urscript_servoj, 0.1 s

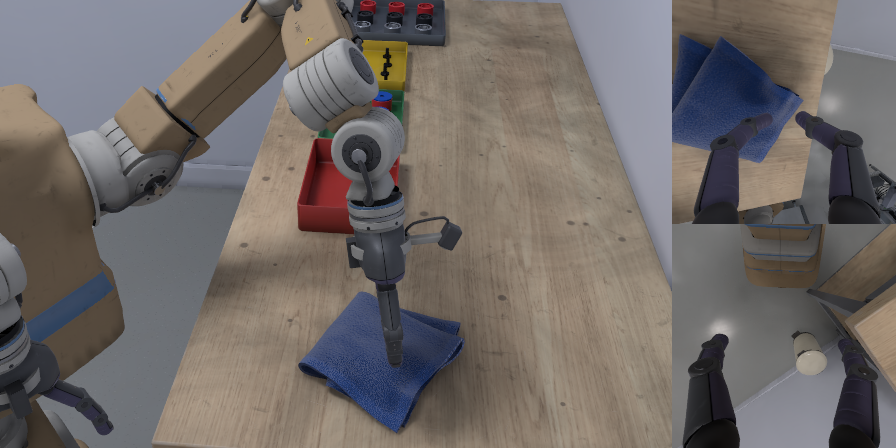R joints 128 -13 -87 90 -84 34 105, 283 22 968, 0 0 -100, 0 100 0, 126, tips 0 -74 146, 0 74 147. L joints -14 131 27 114 -60 27 -73, 399 397 985, 28 -6 -96, 77 -58 26, 26, tips 0 22 146, 0 -21 146. Torso joints 391. Camera 851 -51 1603, -63 51 -58, 63 78 0
servoj([2.2408, -0.2182, -1.5260, 1.5728, -1.4645, 0.5944, 1.8369]) # right
rq_move(0) # right
set_thumb([0.000, -0.074, 0.146]) # right
set_index([0.000, 0.074, 0.147]) # right
servoj([-0.2367, 2.2907, 0.4679, 1.9906, -1.0487, 0.4693, -1.2735]) # left
rq_move(202) # left
set_thumb([0.000, 0.022, 0.146]) # left
set_index([0.000, -0.021, 0.146]) # left
set_torso([0.391])

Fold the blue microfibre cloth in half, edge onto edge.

servoj([2.2393, -0.2183, -1.5266, 1.5734, -1.4638, 0.5932, 1.8376]) # right
servoj([-0.2190, 2.2641, 0.4850, 1.9997, -1.1081, 0.4922, -1.1409]) # left
set_thumb([0.000, 0.022, 0.147]) # left
set_index([0.000, -0.022, 0.146]) # left
